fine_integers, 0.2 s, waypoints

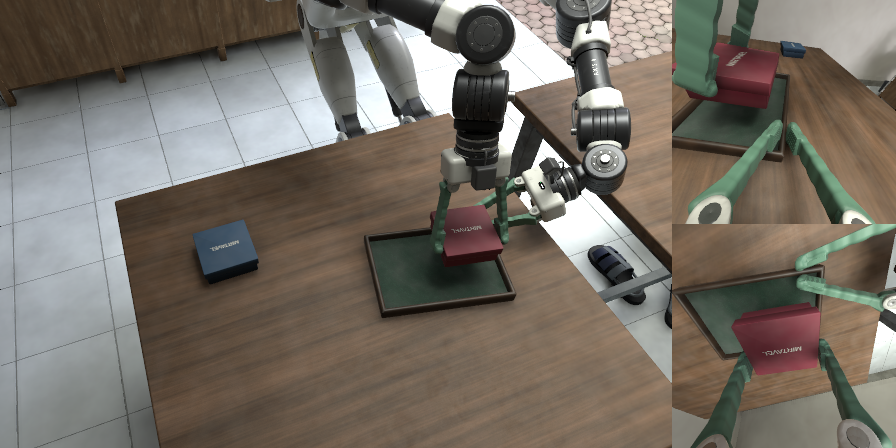R 842 -193 102, 33 -6 -94, 20 98 1, 99. L 763 -125 28, -20 -88 -42, -98 22 0, 7. Camera 1281 -614 825, -59 24 -77, 37 93 0
84229,-19346,10203,2836,27862,-372,9868,76303,-12491,2777,13221,-16499,8399,677

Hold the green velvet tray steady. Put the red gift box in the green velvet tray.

86178,-18498,8203,2567,27813,-337,9514,76224,-12429,2740,13172,-16539,8366,436
